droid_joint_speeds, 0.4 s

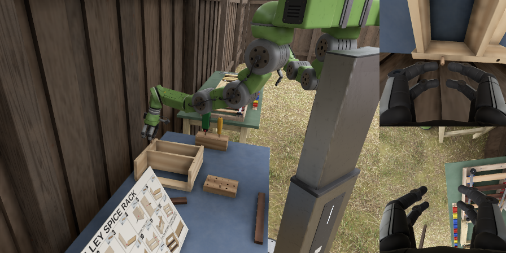R joints 27 27 51 39 120 149 56, 577 -446 344, 6 -1 -100, 80 59 4, 60, tips 19 -38 146, 18 38 147, -18 38 146, -18 -38 147. L joints 16 29 25 36 20 -96 -31, 627 396 134, 9 20 -98, -71 70 7, 16, tips 18 16 131, 18 -16 131, -18 -14 130, -18 14 130. Torso joints 837. Base. Camera -500 873 790, 75 -49 -43, -54 -84 3

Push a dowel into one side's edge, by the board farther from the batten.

[0.00, 0.00, 0.00, 0.00, 0.00, 0.00, 0.00, 0.52, 0.000, 0.000, 0.000, 0.000, 0.000, 0.000, 0.000, 0.000, 0.000, 0.000, 0.000, 0.000, 0.00, -0.02, 0.03, 0.02, 0.02, -0.04, 0.00, 0.88, 0.000, 0.000, 0.000, 0.000, 0.000, 0.000, 0.000, 0.000, 0.000, 0.000, 0.001, 0.002, 0.000, 0.000, 0.000, 0.000]
